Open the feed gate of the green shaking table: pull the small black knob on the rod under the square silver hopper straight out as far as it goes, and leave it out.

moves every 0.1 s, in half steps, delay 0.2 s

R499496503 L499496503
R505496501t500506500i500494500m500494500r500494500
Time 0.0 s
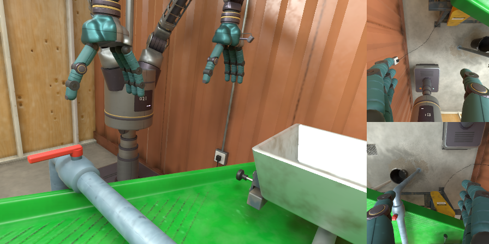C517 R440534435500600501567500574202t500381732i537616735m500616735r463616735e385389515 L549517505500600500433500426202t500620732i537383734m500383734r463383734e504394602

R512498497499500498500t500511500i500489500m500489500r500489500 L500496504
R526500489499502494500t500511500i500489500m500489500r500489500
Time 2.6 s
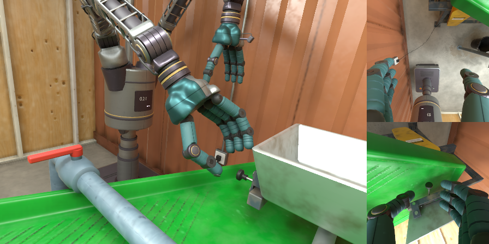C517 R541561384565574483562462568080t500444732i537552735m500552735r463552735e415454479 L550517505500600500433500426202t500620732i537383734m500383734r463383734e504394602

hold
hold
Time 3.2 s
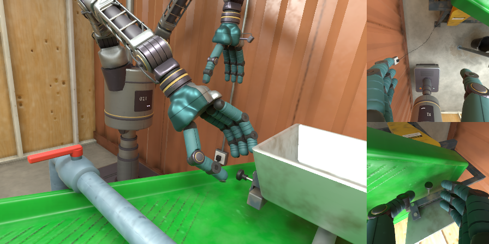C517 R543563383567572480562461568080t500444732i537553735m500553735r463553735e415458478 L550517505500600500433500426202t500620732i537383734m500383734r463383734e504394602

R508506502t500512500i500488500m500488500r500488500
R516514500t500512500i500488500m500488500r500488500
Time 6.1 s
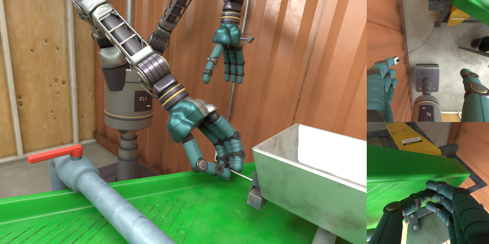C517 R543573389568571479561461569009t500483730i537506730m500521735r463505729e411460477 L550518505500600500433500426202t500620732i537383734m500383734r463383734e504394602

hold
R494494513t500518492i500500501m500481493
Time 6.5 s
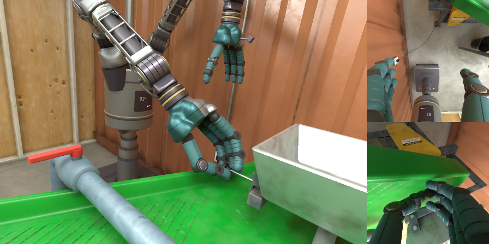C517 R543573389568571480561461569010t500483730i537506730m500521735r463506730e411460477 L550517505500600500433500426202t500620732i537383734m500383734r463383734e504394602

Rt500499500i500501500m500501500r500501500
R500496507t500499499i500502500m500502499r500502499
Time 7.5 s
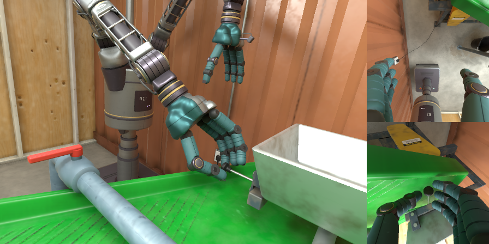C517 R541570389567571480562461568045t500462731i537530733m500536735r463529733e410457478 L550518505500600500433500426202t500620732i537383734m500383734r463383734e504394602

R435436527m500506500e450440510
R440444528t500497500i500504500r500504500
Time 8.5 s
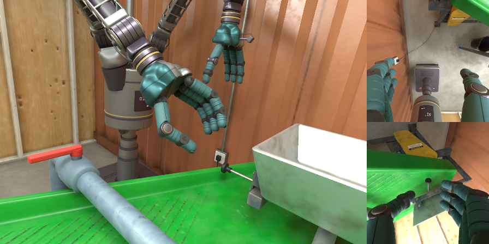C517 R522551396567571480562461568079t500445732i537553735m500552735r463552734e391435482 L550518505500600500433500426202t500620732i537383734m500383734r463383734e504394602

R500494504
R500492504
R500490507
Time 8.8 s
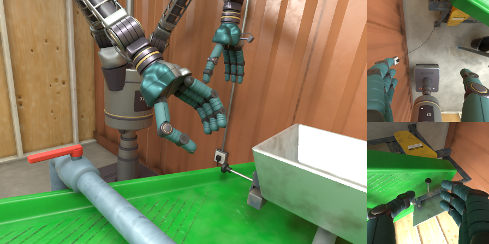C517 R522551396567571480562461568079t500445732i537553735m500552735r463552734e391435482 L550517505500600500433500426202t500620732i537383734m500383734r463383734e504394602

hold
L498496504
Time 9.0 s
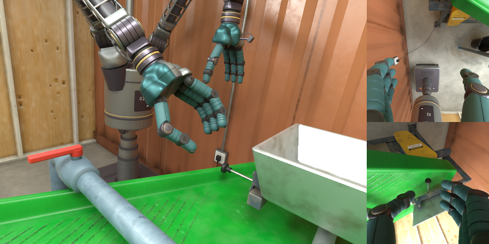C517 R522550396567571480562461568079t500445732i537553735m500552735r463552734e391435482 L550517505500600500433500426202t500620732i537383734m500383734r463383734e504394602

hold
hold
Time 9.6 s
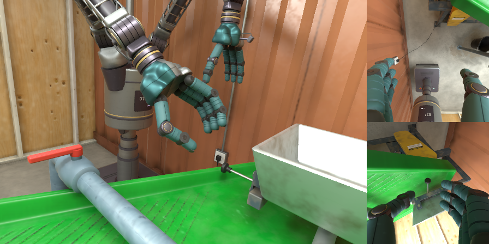C517 R522550396567571480562461568079t500445732i537553735m500552735r463553734e391434482 L549517505500600500433500426202t500620732i537383734m500383734r463383734e504394602

hold
hold
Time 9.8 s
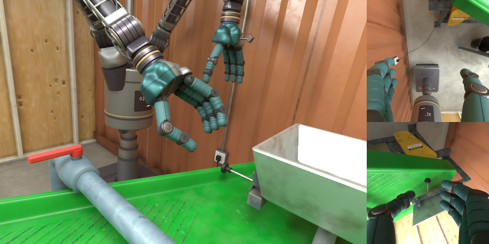C517 R522550396567571480562461568079t500445732i537553735m500552735r463553734e391434482 L550517505500600500433500426202t500620732i537383734m500383734r463383734e504394602

hold
hold
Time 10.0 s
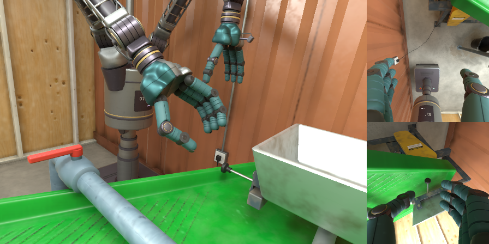C517 R522550396567571480562461568079t500445732i537553735m500552735r463553734e391434482 L550517505500600500433500426202t500620732i537383734m500383734r463383734e504394602

done
